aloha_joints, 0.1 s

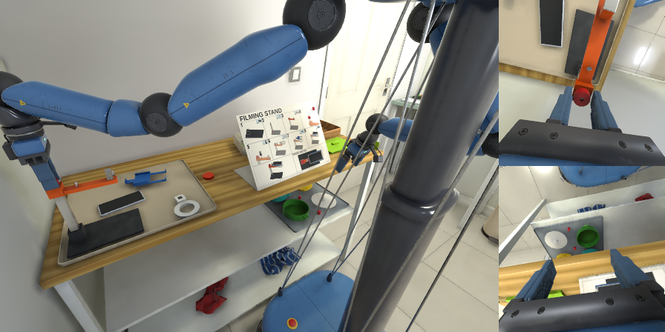R joints -6 -49 137 -2 -68 6, 226 -208 42, 35 0 -94, 0 100 0, 94. L joints 62 54 54 0 -108 32, 377 771 219, 0 0 -100, -100 -7 0, 34. Torso joints 780. Base. Camera -307 584 538, 75 -44 -50, -51 -86 -1
[1.079, 0.943, 0.936, -0.004, -1.878, 0.560, 0.36, -0.101, -0.852, 2.392, -0.036, -1.180, 0.105, 1.00, 0.780, 0.000, 0.000, 0.000]

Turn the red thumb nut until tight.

[1.080, 0.945, 0.934, 0.000, -1.878, 0.997, 0.36, -0.101, -0.852, 2.392, -0.036, -1.180, 0.105, 1.00, 0.780, 0.000, 0.000, 0.000]
